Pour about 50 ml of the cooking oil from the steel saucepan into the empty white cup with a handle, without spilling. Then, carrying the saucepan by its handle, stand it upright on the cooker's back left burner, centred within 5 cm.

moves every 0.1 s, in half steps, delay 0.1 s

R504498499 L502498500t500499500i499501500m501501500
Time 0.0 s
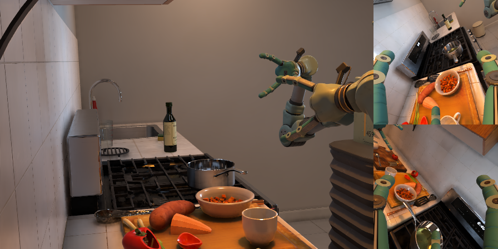C509 R571519642433511427426490566142t500418647i571541647m429541647e603580697 L564533521453522585588508546142t500582647i571459647m429459647e621578446

L499500506501498498500t500491500i492505500m508505500
L496504517503496493500t500488500i490506500m510506500
L490508537505492485500t500489500i490506500m510506500
L483514557507486476500t500492500i490505500m509505500
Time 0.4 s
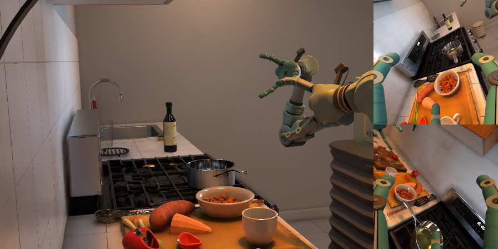C509 R572519642433511427426490566142t500418647i571541647m429541647e603580697 L563534523452523585588505548125t500571647i561465647m439465647e620578447

L477518575509482469500t500494500i490505500m510505500
L471522589512478464500t500495500i490505500m510505500e430502551
L469526598513476460500t500495500i491506500m510505500
L468528600515476458500t500493500i490506500m510506500
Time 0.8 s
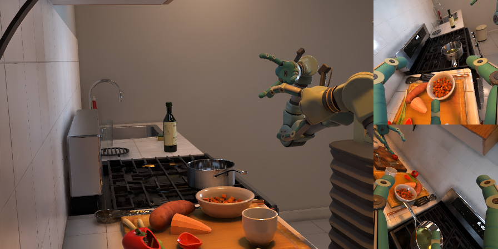C509 R572519642433511427426491567142t500418647i571541647m429541647e603580697 L558538538448528580580483558101t500563647i549472647m451471647e610578454

L468528602515474458500t500492500i490506500m510506500
L468528600515474458500t500492500i490506500m510506500
L470528599515474458500t500492500i490506500m510506500e422494590
L470528599515474458500t500492500i490506500m510506500
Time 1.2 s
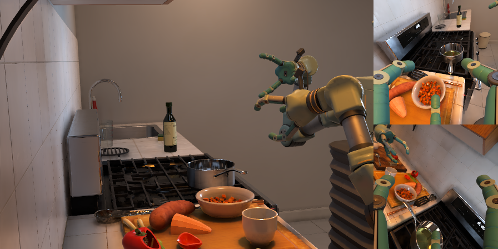C509 R572519642433511427426491567142t500418647i571541647m429541647e603580697 L553543552445534576567464565079t500554647i539478647m461477647e597577465

L468530600515476458500t500491500i495503500m504503500
L467532598513476458500t500489500i495503500m504503500
L467532598513476458500t500488500
L467534598513474458500t500497499i493504498m507504498e451478581
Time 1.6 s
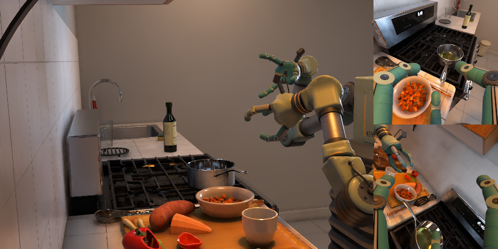C509 R572519642433511427426491567142t500418647i571541647m429541647e603580697 L547548568444542571547445569061t500542647i532482647m467481647e587576480

L468536600515474458500t500487497i482510494m519511494e455468572
L468538600515474458500t500496499i497502499m504502499e458460567
L467540598515474458500t500488498i492505497m509505497e462460564
L467544598515476458500t500502501i510494503m490494503e464456566
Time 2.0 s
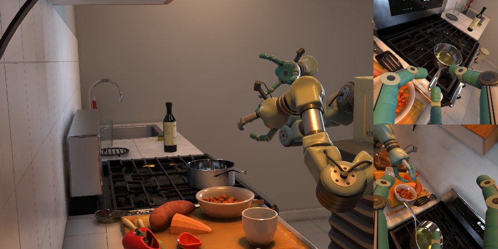C509 R572519642433511427426491567142t500418647i571541647m429541647e603580697 L541555584445550567522431569041t500533645i523487644m477487644e580571492

L465548598515476458500t500503501e468456565
L466554600515476458500e470458566
L466562600513474458500e474462572
L466574600513474458500e478470575
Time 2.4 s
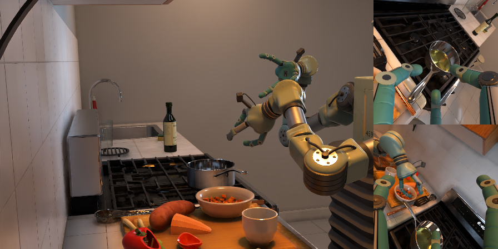C509 R572519642433511427426491567142t500418647i571541647m429541647e603580697 L535565602450559564493424564055t500536646i531482647m469482647e575564502

L467584594512478462500e488492579
L470590583511482467500e496508571
L478586563509486477500e501518557
L487570540505490486500
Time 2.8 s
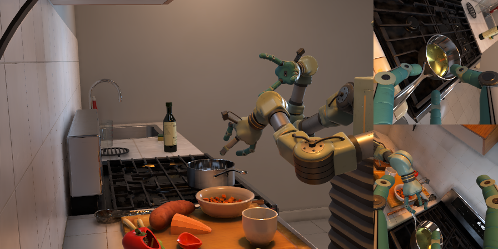C509 R571519642433511427426491567142t500418647i571541647m429541647e603579697 L530578614454563562475424559055t500536646i531482647m469482647e574563513

L495548522
R503496497 L500524508501498498500
hold
hold
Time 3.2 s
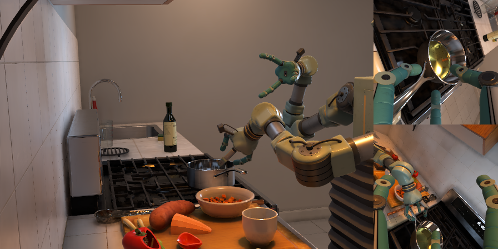C509 R572519642433511427426491566142t500418647i571541647m429541647e603579697 L529584617454564562471424558055t500536646i531482647m469482647e574566515

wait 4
L503496497
L505494497
hold
hold
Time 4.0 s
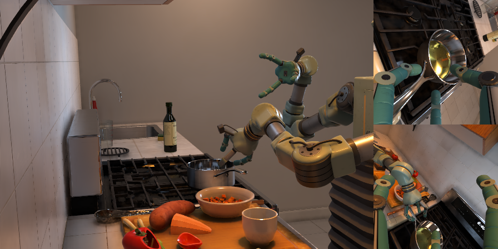C509 R571519642433511427426491566142t500418647i571541647m429541647e603579697 L530584617454564562471424558055t500536646i531482647m469482647e574566515

L503496497
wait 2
L502504500t500496500i496503500m504502500
L502512501
L501528504t500496500i496503500m504502500
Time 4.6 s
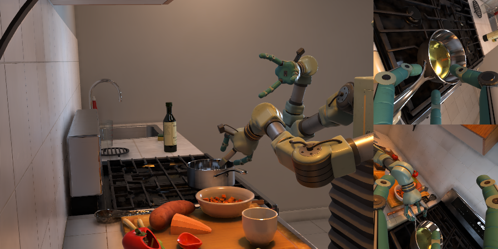C509 R571519642433511427426491567142t500418647i571541647m429541647e603579697 L529585617454564562471424558050t500533646i529484647m471483647e575566515

L501540506t500496500i496502500m504503500
L499550506t500496500i496502500m504503500
L501554504t500496500i496502500m504503500
L500546502t500496500i496502500m505502500
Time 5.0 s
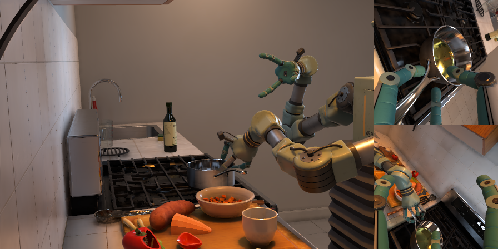C509 R571519642433511427426491567142t500418647i571541647m429541647e603579697 L529592618454564562471424558040t500528646i524486647m476486647e576571516

L502534500t500496500i496502500m505502500
Lt500496500i496502500m505502500
Lt500496500i496502500m504503500
Lt500496500i496502500m504503500
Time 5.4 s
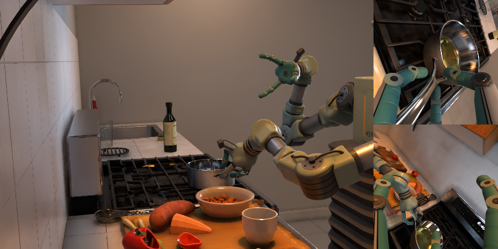C509 R571519642433511427426491566142t500418647i571541647m429541647e603579697 L529596618454564562471424558030t500524646i520489647m481489647e577574516

Lt500496500i496502500m504503500
Lt500496500i496503500m505503500
Lt500496501i496503500m505502500
L504498499t500496501i496503500m505502500
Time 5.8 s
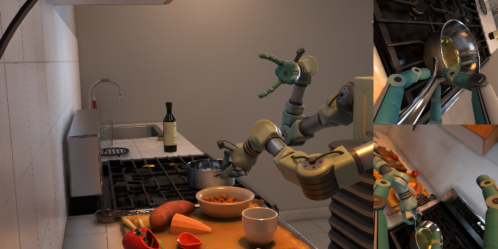C509 R571519642433511427426491567142t500418647i571541647m429541647e603579697 L529597618454564562471424558019t500519646i516491647m486492647e577574516

Lt500496500i495502500m505503500
Lt500494500i495503500m500501500
Lt500494499i499500499m499500499
Lt500495500
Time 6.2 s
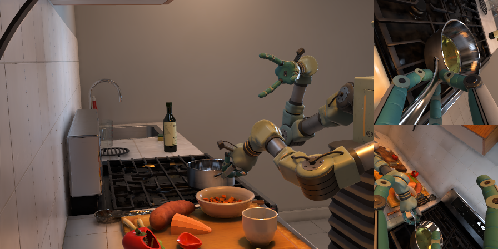C509 R571519642433511427426491566142t500418647i571541647m429541647e603579697 L529597618454564562471424558011t500513647i512493647m487492647e578574516

L502496500t500495500i501500499
Lt500500499i499501500m501501500
Lt500490494i484510491m516510491
Lt500479486i471517479m528517479
Lt500472480i465521468m535521468
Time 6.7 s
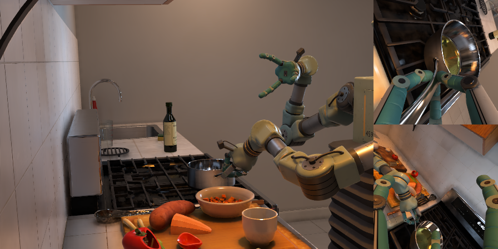C509 R571519642433511427426491567142t500418647i571541647m429541647e603579697 L529597618454564562471424558000t500508645i504494643m494494644e578574516

Li472519472m529519472
Li473519473m529519472
hold
hold
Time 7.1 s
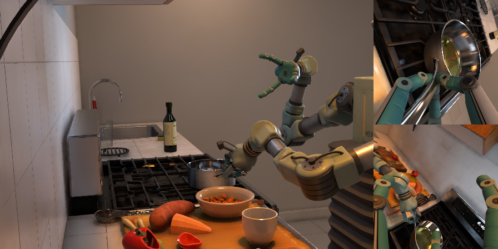C509 R571519642433511427426491567142t500418647i571541647m429541647e603579697 L529597618454564562471424558000t500506644i504495643m494494643e578574516

hold
hold
L504492499
hold
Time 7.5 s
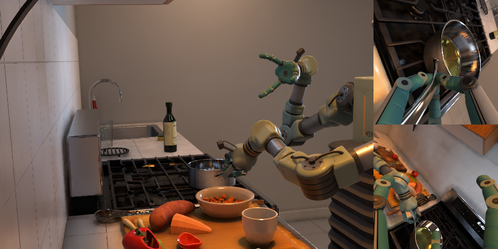C509 R571519642433511427426490567142t500418647i571541647m429541647e603579697 L529597618454564562471424558000t500506644i504495643m494494643e577574516

L504492499
hold
hold
L504484499502500501500
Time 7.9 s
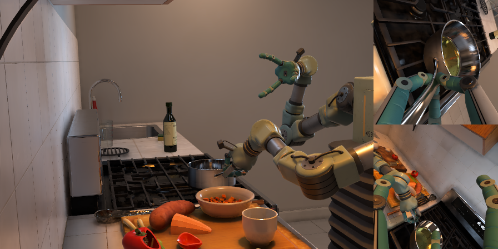C509 R571519642433511427426491567142t500418647i571541647m429541647e603579697 L529597618454564562471424558000t500506644i504495643m494494643e577574517

L503472497504498501500
L503452497507498503500
L503438497509498504500t500476483
L503434497
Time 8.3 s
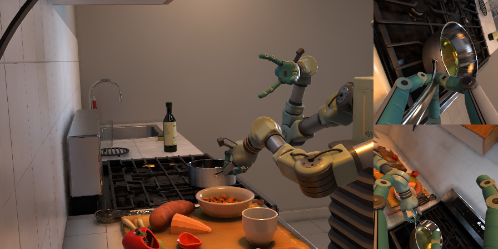C509 R571519642433511427426491567142t500418647i571541647m429541647e603579697 L529593618454564561470424557000t500505644i504493643m494492644e576571516

L503442497509500504500t500477483
L505456497m529521472
hold
L505482497509500504500
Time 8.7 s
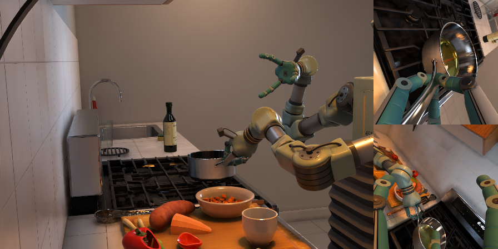C509 R571519642433511427426491566142t500418647i571541647m429541647e603579697 L529586618454563562470423556000t500505644i504493643m494492644e575568516

hold
hold
L503492497509500504500
hold
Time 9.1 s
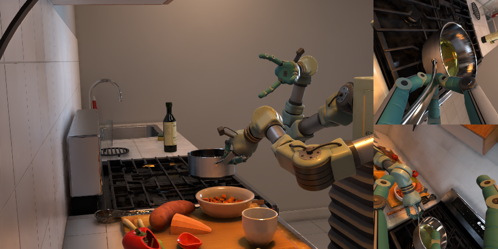C509 R571519642433511427426491566142t500418647i571541647m429541647e603579697 L529585618453562563471422555000t500505644i504493643m494492644e575568516

L503492497509500504500
hold
hold
L505482497
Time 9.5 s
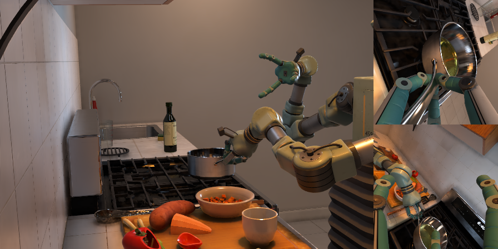C509 R571519642433511427426491567142t500418647i571541647m429541647e603579697 L529585618453561564471421554000t500505644i504493643m495492644e575569515

L508470492i473520473
L510450481
L511434467507498503500
L515422441509496502500
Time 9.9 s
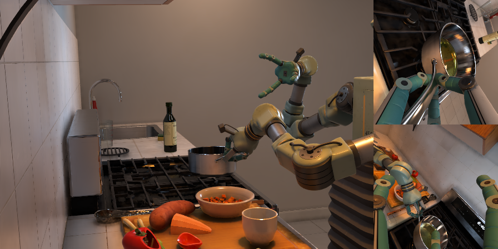C509 R571519642433511427426491567142t500418647i571541647m429541647e603579697 L530580616453561564471421554000t500504644i504493643m495492644e574566514

L520418417509494502500
L526424391508494500500
L529432376506494501500
L532444365506492501500
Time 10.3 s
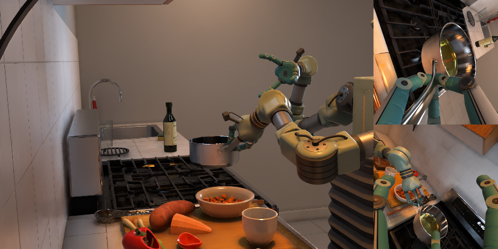C509 R571519642433511427426491566142t500418647i571541647m429541647e603579697 L532569602451561563469421552000t500504644i504493643m495492644e574560500

L533456359
L532466357505492503500
L532472355505494503500
L532478355505494503500
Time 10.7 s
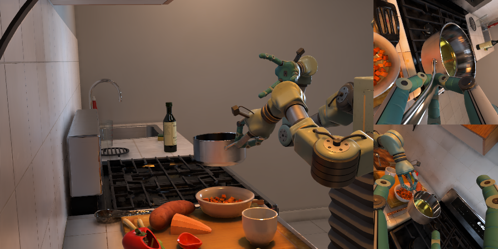C509 R571519642433511427426491566142t500418647i571541647m429541647e603579697 L537564580449561561466421551000t500504644i504493643m495492644e580557481

L531482353505494503500
L531486353505494503500
L529486353505494503500
L529488353
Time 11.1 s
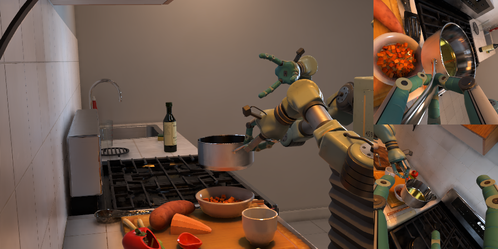C509 R571519642433511427426491566142t500418647i571541647m429541647e603580697 L541562557447561559465421550000t500504644i504493643m495492644e591557462

L527490354505496503500
L527488354503496503500
L527484354500496502500
L527478354497496503500
